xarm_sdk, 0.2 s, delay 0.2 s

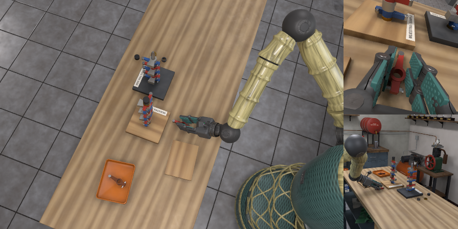R 759 -55 33, 87 -6 -50, -7 -100 0, 26. Camera 689 436 1364, 9 -36 -93, -94 -35 4
arm.set_servo_cartesian([759.4, -54.8, 32.9, -179.5, -60.2, -4.2])
arm.set_gripper_position(197)

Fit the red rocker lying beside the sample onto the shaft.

arm.set_servo_cartesian([759.7, -54.7, 39.4, -180.1, -59.9, -3.7])
arm.set_gripper_position(1)
